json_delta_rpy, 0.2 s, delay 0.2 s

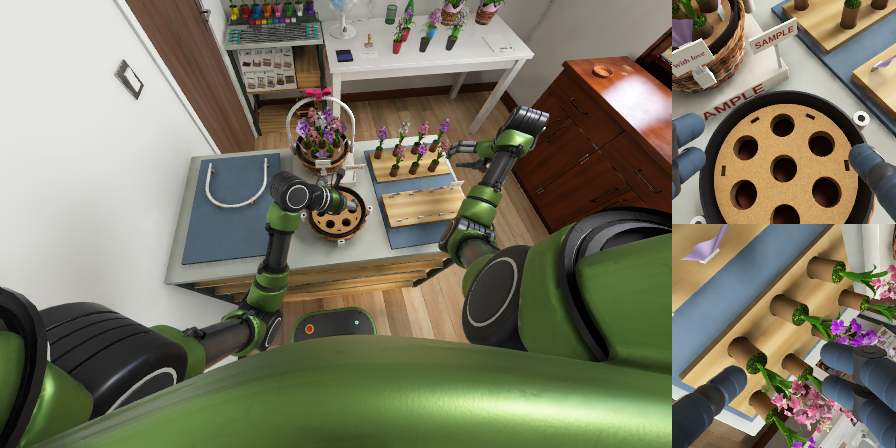R 612 -512 183, 48 44 -76, 32 72 62, 46, tips 0 -32 145, 12 31 147, -12 31 147. L 484 -69 229, 62 -30 -73, -58 -80 -17, 90, tips 0 50 146, 12 -57 147, -12 -57 147. Base. Camera 96 -10 804, 45 -6 -89, -13 -99 0

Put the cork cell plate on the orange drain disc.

{"right": {"grip": 0.37}, "left": {"position": {"x": 5.2, "y": 1.3, "z": -30.1}, "rotation": {"roll": -0.6, "pitch": 1.9, "yaw": 8.4}, "grip": 0.75}}
